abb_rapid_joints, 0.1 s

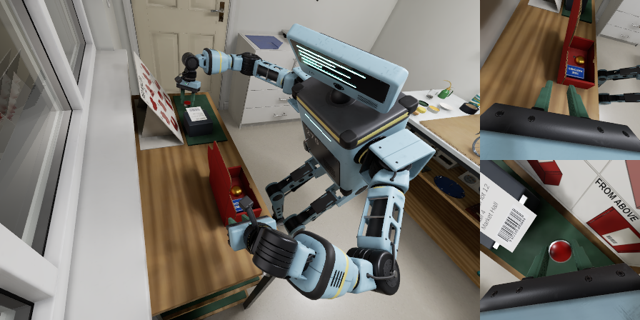R joints 112 69 -76 72 94 -85 -52, 555 -540 74, 12 16 -98, 80 -60 0, 43. L joints 99 44 -42 80 108 -94 -58, 583 234 183, -3 -71 -70, -100 4 0, 30. Torso joints 320. Base. Camera 775 488 734, -37 -61 -71, -92 37 16
T_ROB_R: MoveAbsJ [111.5,69.2,-76.3,71.5,94.2,-84.7,-51.7], vmax, fine, tool0;
T_ROB_R: g_MoveTo 42.5;
T_ROB_L: MoveAbsJ [98.7,44.1,-42.4,80.2,107.5,-93.9,-57.7], vmax, fine, tool0;
T_ROB_L: g_MoveTo 29.5;
Set_torso [320.0];
Set_base [0.0,0.0,0.0];

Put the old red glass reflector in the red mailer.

T_ROB_R: MoveAbsJ [114.8,69.7,-73.9,75.3,93.5,-89.9,-46.5], vmax, fine, tool0;
T_ROB_R: g_MoveTo 35.0;
T_ROB_L: MoveAbsJ [98.6,44.1,-42.4,80.2,107.5,-93.9,-57.7], vmax, fine, tool0;
Set_base [0.0,0.1,0.0];
